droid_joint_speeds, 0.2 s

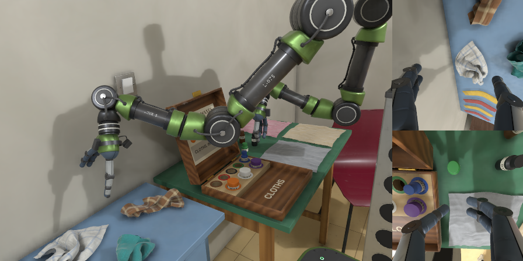R joints -21 2 114 42 -106 111, 416 -16 885, 0 0 -100, 26 -97 0, 31, tips 0 -24 145, 12 25 147, -12 24 146. L joints 41 37 77 -30 -115 -46, 532 686 973, 33 34 -88, -94 6 -33, 126, tips 0 75 145, 12 -74 147, -12 -74 147. Torso joints 625. Base. Camera -220 948 1357, 69 -63 -34, -70 -71 -10

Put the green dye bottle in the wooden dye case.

[0.06, 0.33, -0.44, 0.04, -0.16, -0.34, 0.74, 0.000, 0.000, 0.000, 0.000, -0.011, 0.001, 0.000, 0.009, 0.000, 0.00, 0.00, 0.00, 0.00, 0.00, 0.00, 0.00, 0.000, 0.000, 0.000, 0.000, 0.000, 0.000, 0.000, 0.000, 0.000, 0.000, 0.000, 0.000, 0.00]
